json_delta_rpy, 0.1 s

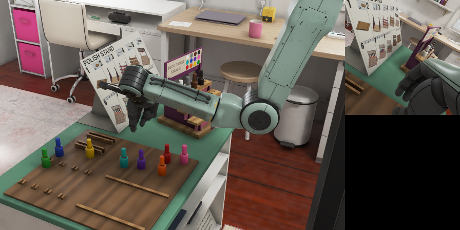R 513 -249 138, 15 -12 -98, -43 -90 4, 22, tips 19 36 149, 31 77 150, 9 77 150, -13 48 80. Base. Camera 480 900 803, -6 -87 -48, -100 6 2

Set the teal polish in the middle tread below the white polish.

{"arm": {"position": {"x": 10.1, "y": 13.1, "z": -5.9}, "rotation": {"roll": 0.4, "pitch": 0.1, "yaw": -0.6}}}
